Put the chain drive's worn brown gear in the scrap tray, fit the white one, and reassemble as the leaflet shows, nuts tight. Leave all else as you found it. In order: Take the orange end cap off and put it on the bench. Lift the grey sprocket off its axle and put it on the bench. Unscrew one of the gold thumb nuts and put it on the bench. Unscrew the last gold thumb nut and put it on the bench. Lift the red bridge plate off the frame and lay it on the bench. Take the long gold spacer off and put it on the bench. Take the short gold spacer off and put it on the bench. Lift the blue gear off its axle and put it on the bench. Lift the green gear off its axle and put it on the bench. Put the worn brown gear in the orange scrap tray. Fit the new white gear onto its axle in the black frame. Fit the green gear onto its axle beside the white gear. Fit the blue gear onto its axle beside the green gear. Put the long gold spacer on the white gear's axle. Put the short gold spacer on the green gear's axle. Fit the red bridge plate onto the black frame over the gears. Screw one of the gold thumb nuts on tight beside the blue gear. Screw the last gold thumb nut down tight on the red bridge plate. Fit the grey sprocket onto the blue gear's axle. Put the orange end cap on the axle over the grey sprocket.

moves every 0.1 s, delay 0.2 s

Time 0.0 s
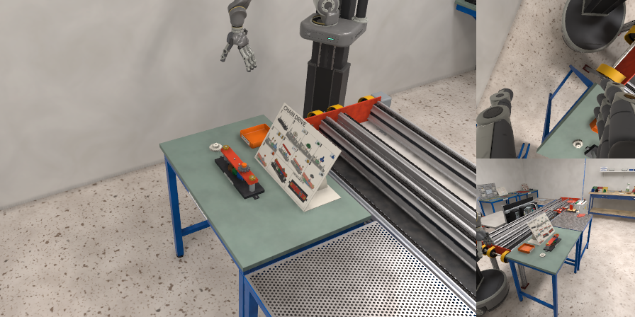C537 R501778834500600500585500447152t500408676i530590678m500590678r470590678e555629855

hold
Ri500503499r500503499
Ri500513494r500513494
Ri500520490r500520490
Ri500528483r500528483
Ri500522485r500522485
Ri500512491r500512491
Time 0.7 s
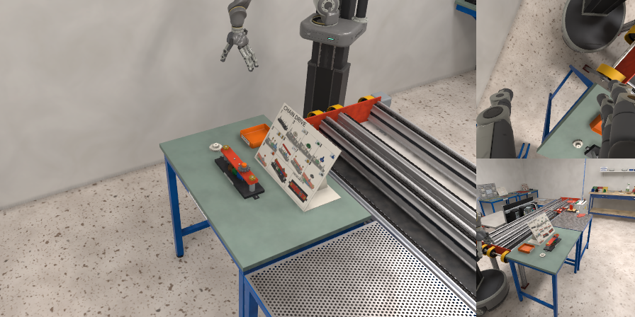C537 R501778834500600500585500447152t500408676i530606671m500590678r470606671e555629855

Ri500506495r500506495
Ri500503497r500503497
Rt500501500m500499500
R503499496500511500500t500509500i500502498m500491500r500502498
R509497489500528500500t500512500m500488500
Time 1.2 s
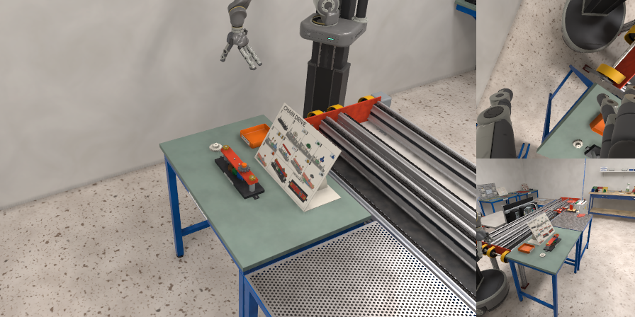C537 R501778834500600500585500447152t500407676i530622659m500590678r470622659e555629855

R513495483500541500500t500511499m500489499
R514494481500547500500t500509499m500490499
R515495481500550500500t500508500m500489500
R515495481500550500500t500507500m500488500
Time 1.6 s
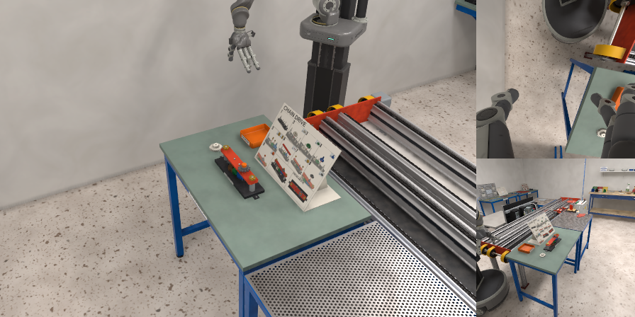C537 R505777828500600500552500414134t500420676i530622660m500577678r470622660e558627849

R516495481500550500500t500507500m500488500
R516495481500550499500t500507500m500488500
R515494480500550499500t500507500m500488500
R515495481500550500500t500508500m500488500
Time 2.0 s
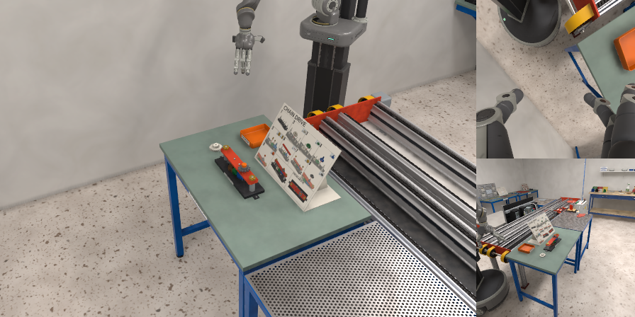C537 R512775820500600500477500403112t500428676i530622660m500563678r470622660e565624838

R515495481500550500500t500509500m500488498
R515495480500550500500t500509500m500488493
R514495482500546500500t500510499m500488487
R512496485500539500500t500510500m500487485
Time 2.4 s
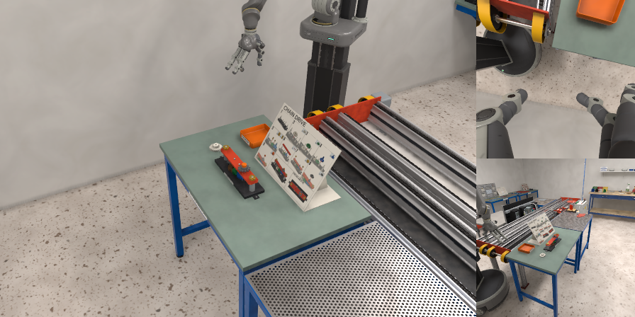C537 R518772812500600500415500447088t500436676i530622660m500548677r470622660e573623828

R508497490500526500500t500510500m500489489
R504499496500511499500t500509498m500490494
Rt500511491m500491498
Rt500512487m500494500
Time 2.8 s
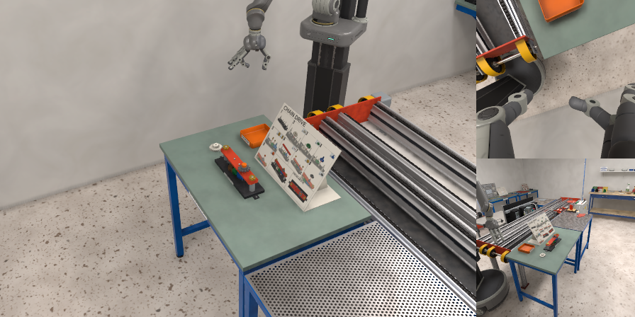C537 R523771806500600500400500495062t500447676i530622660m500532661r470622660e580622821

Rt500512484m500495500
Rt500512489
Rt500509494
Rt500507498
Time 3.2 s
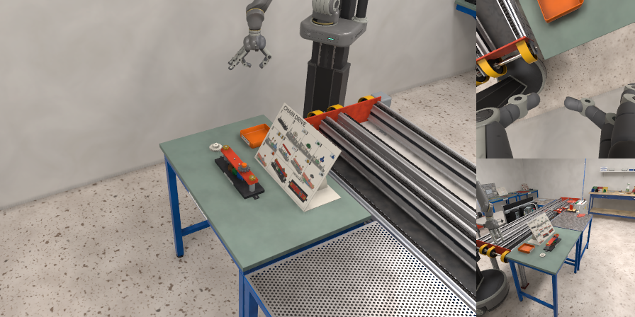C537 R523771806500600500400500495038t500463661i530622660m500524660r470622660e580622821

Rt500505500
Rt500505501
Rt500504500i500502498m500496499r500502498
R505497493500505500500t500504500i500503497m500499500r500503497
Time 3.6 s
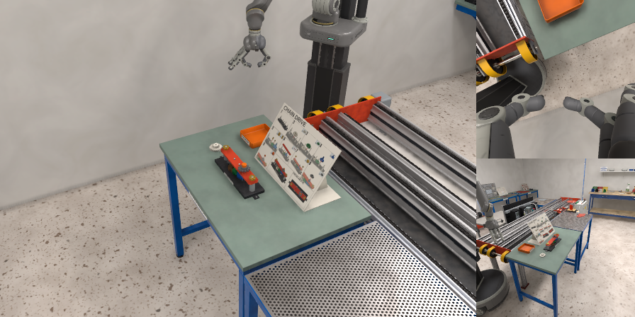C537 R523771806500600500400500495029t500471657i530622660m500523660r470622660e580622821

R512493484500511500500t500504498i500501499m500492497r500501499
R520488474500517501500t500502500i500503497m500501500r500503497
R526485467500522500500i500505496m500502501r500505496
R529484464500524500500
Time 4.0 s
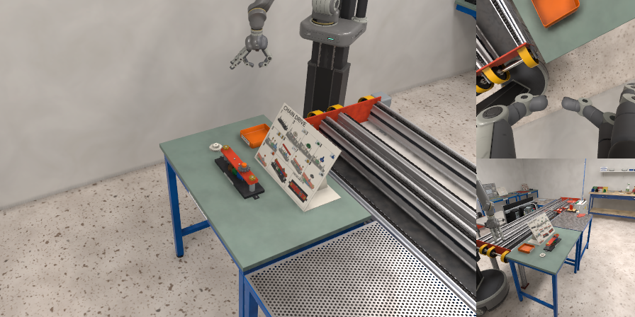C537 R526769801500600500400500507020t500475657i530621660m500519659r470621660e583622820

R529483464500525500500i500504496r500504496
R529484464500525500500i500501499r500501499
R529484463500525499500e529499491
R529483463500525499500
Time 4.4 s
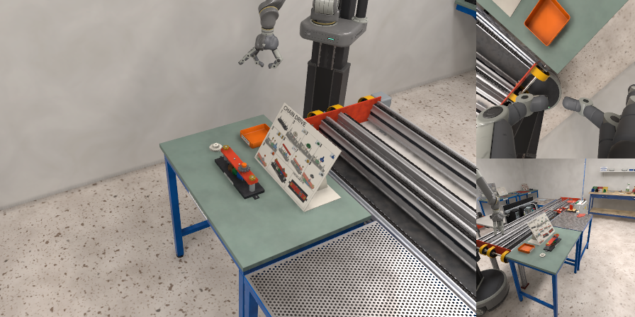C537 R539761786499600500410500543023t500476658i530625657m500522660r470625657e596619817

R529483463500525500500
R528484463500524500500
R528484464500524499500
R528484463500525499500
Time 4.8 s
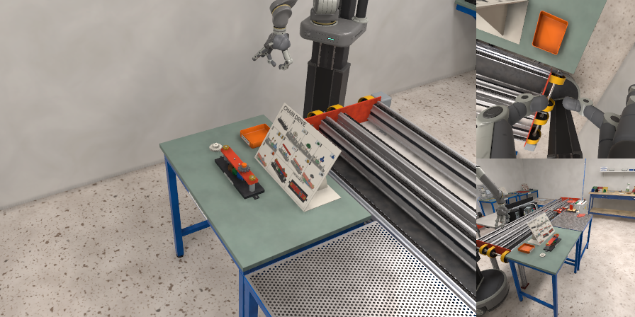C537 R552754769499600500433500574023t500476658i530625657m500522660r470625657e609618814

R529484463500525500500
R529484464500525500500
R528484465500524499500
R523487470500520499500
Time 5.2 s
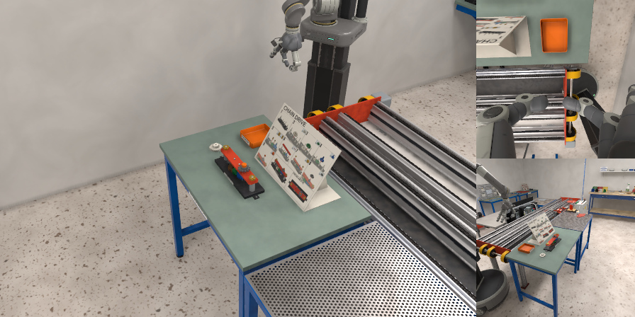C537 R564746753499600500465500594023t500476658i530625657m500522660r470625657e619620811

R517490478500515500500
R509494488499508500500
R503498496
hold
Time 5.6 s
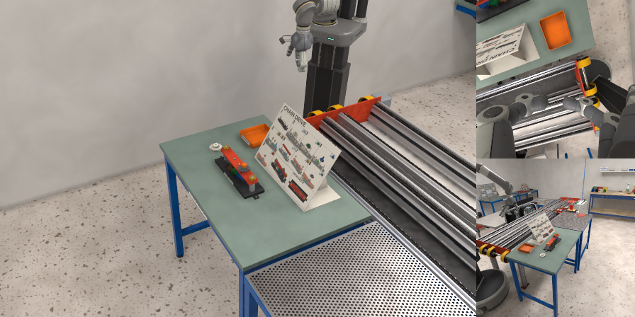C537 R573741741500600501493499600023t500476658i530625657m500522660r470625657e627623808

R499500500500500500500
hold
hold
B496500499
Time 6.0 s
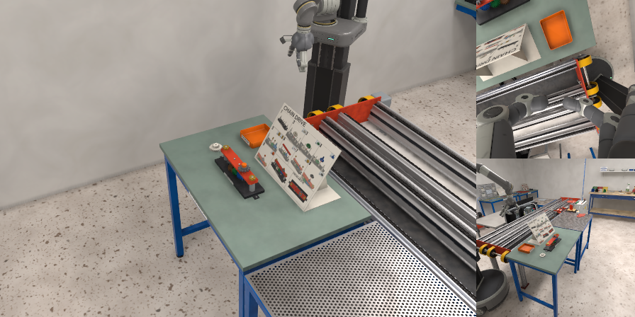C537 R574741741500600500494500600023t500476658i530625657m500522660r470625657e628623808

B487500498
B476500496
B465500495
B455500493
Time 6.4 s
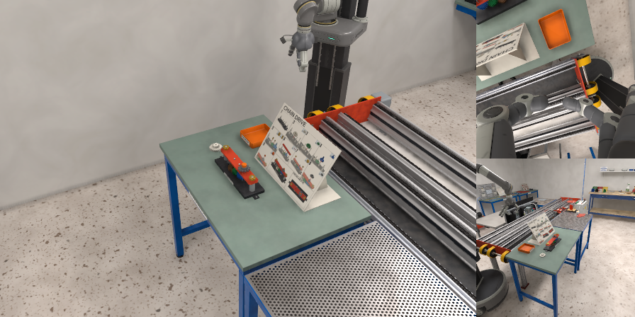C537 R575741744500600500494500600023t500476658i530625657m500522660r470625657e629623810

B447500491
B441501490
R501499501 B437501490
B435501491
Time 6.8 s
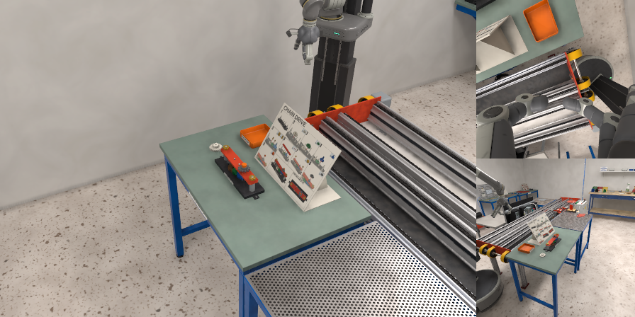C537 R583741763500600500496500600023t500476658i530625657m500522660r470625657e638623825

B435501491
B437500491
B442500492
B449500491
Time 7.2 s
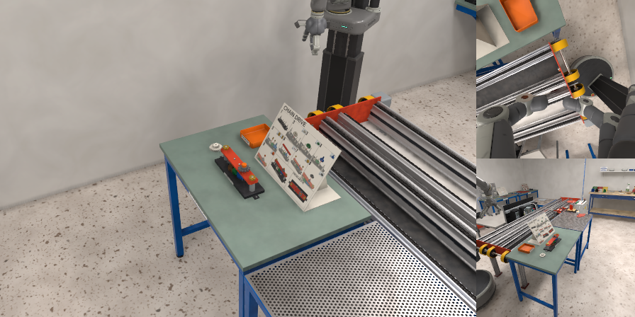C537 R595741788500600500499500600023t500476658i530625657m500522660r470625657e651623849

B458500492
B468500495
B479500497
B490500498
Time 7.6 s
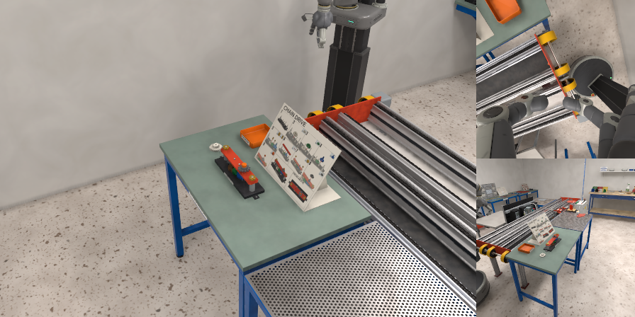C537 R605741807500600500501500600023t500476658i530625657m500522660r470625657e663623867

B500500495
B506500487
B511500475
B516500464
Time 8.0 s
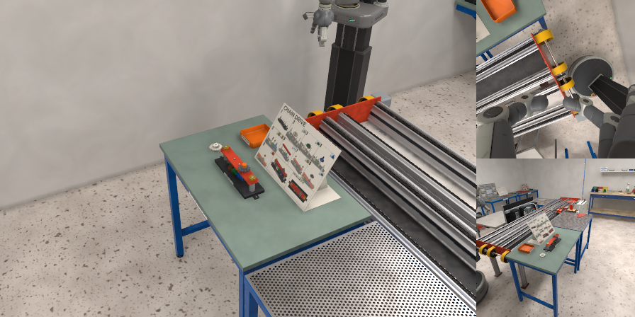C537 R605741810500600500503500600023t500476658i530625657m500522660r470625657e666623872

R498500501 B520499453
B523499444
B526499438
B529498431
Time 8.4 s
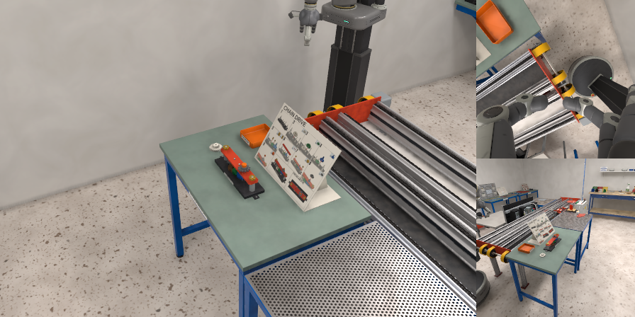C537 R585741813499600500515500599023t500476658i530625657m500522660r470625657e655623867

R499500500 B531498425
B532498424
R499500501 B533498423
B532498423
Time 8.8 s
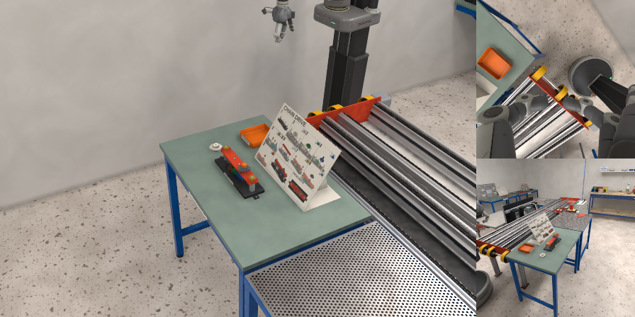C537 R552741824500600500536500593023t500476658i530625657m500522660r470625657e632623862

B531498426
B529498431
B527498436
B523498444
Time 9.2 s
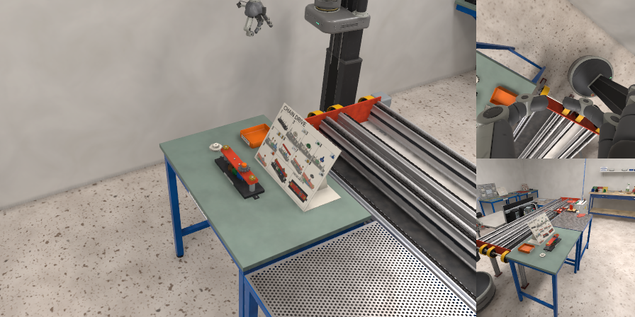C537 R520741844500600500556500583023t500476658i530625657m500522660r470625657e606623862

R501500500 B520499454
B516499464
R502499499 B511499473
R501499499 B506499484
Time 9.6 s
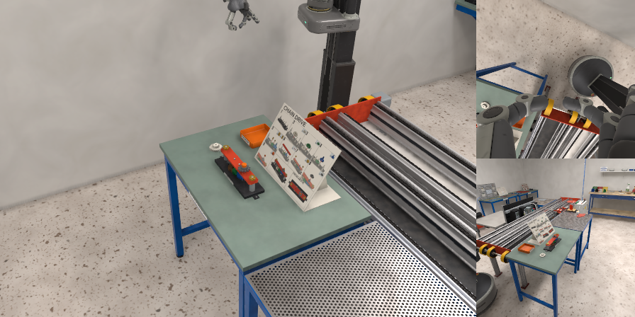C537 R500741861500600500569500572023t500476658i530625657m500522660r470625657e588623866

R502499499 B503500495
B503500501
B506500502
B510500502
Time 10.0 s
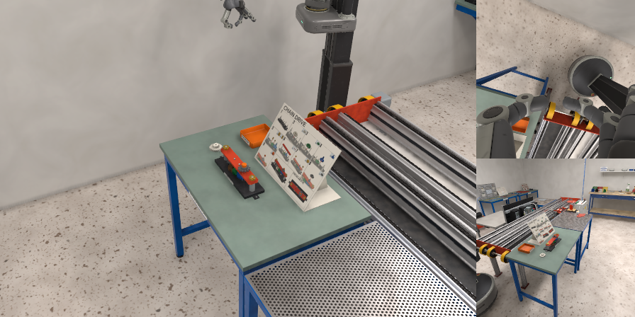C537 R496741866500600500572500570023t500476658i530625657m500522660r470625657e582623868

B513500503
B517500505
B521500506
B524500506
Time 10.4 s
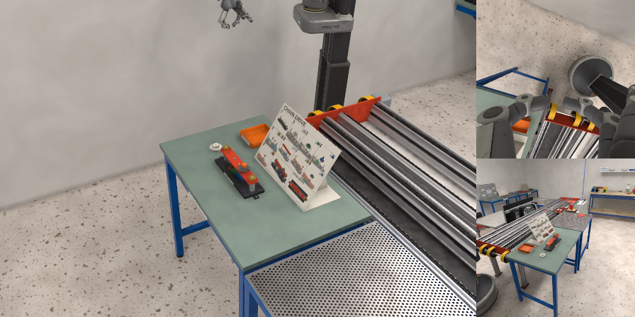C537 R492741864500600500571500570023t500476658i530625657m500522660r470625657e578623867

B528500507
B531500508
B535500508
B538500508
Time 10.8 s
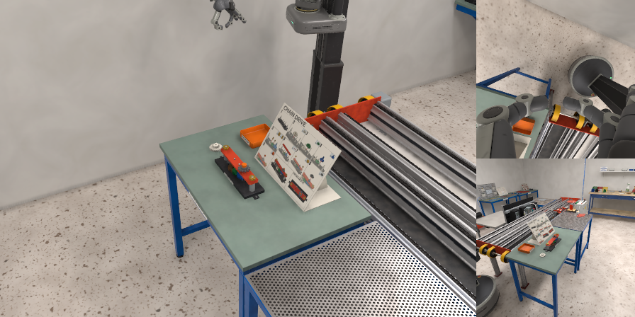C537 R481741860500600500570500571023t500476658i530625657m500522660r470625657e569623865

B541500509
B544500510
B547500511
B550500511
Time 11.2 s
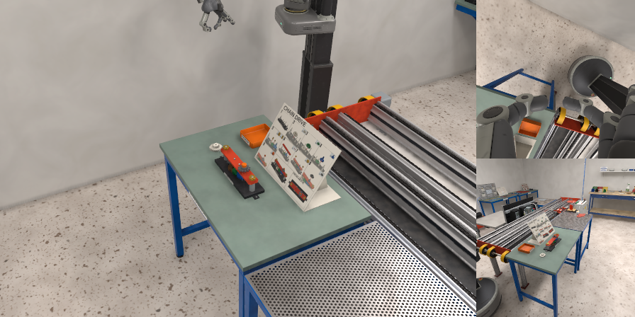C537 R466741854500600500568500573023t500476658i530625657m500522660r470625657e554623861

B552500512
B555501513
B558501513
B560501512
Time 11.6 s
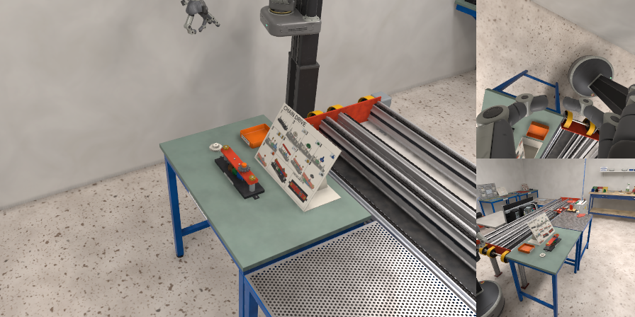C537 R446741845500600500566500575023t500476658i530625657m500522660r470625657e534623855

B562501513
R500500500 B564501513
B566501513
B568501514
